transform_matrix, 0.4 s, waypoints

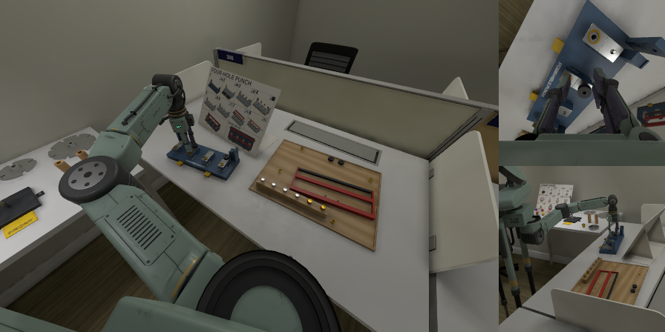R 715 383 75, 0 0 -100, 94 34 0, 38. Base. Head 12 48. Camera 233 17 545, 65 14 -74, 21 -98 0
matrix: -0.336 0.942 0.003 0.715 0.942 0.336 -0.003 0.383 -0.004 0.001 -1.000 0.075; gripper: 0.038
base: 0.000 0.000 0.000
head: 0.208 0.838

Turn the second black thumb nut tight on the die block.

matrix: -0.334 0.943 0.003 0.729 0.943 0.334 0.000 0.342 -0.001 0.002 -1.000 0.075
